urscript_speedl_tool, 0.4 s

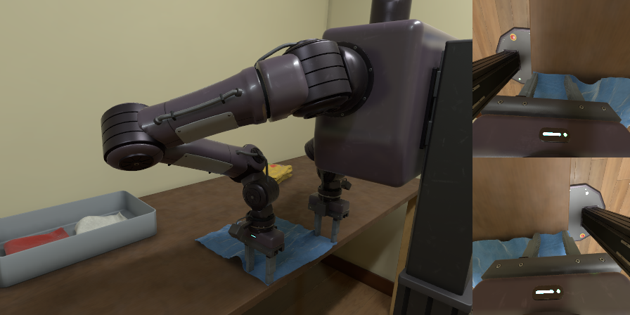R 283 457 856, 0 100 -2, 70 -2 -72, 44. L 66 457 664, 2 100 0, -68 1 73, 54. Base. Camera 1271, 0 25 97, 100 -2 0

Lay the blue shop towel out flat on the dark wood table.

speedl(in_tool([0.000, -0.020, 0.001, 0.04, -0.01, 0.02]), a=5) # right
rq_move(152) # right
speedl(in_tool([0.000, 0.018, 0.001, -0.05, -0.02, 0.01]), a=5) # left
rq_move(130) # left
set_base([0.000, 0.000, 0.000])
